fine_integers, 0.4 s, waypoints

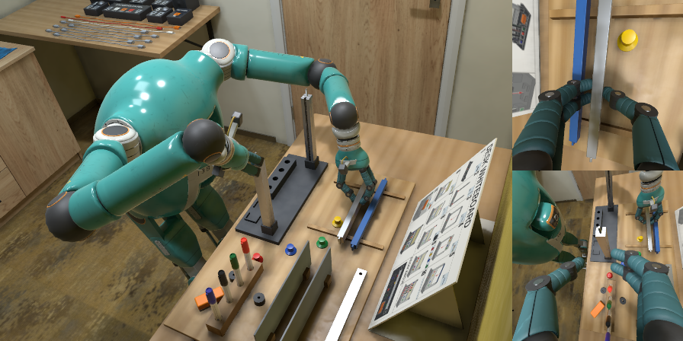R 411 -202 331, -20 61 -77, 98 13 -16, 37, tips 0 -28 145, 12 27 147, -12 27 147. L 581 59 45, 26 -24 -93, -97 -6 -25, 10, tips 0 14 145, 12 -13 146, -12 -13 146. Base. Camera 901 -824 980, -45 61 -65, 86 48 -14
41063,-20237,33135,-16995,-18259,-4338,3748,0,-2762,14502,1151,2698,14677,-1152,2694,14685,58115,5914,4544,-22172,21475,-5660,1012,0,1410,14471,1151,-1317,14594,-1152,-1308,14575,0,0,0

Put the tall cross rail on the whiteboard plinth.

41055,-20242,33144,-16995,-18263,-4343,3775,0,-2769,14499,1151,2799,14670,-1151,2705,14679,53935,5322,18050,-23371,22112,-4024,11,0,-1066,13135,1152,637,13728,-1152,548,13735,-6,-16,0
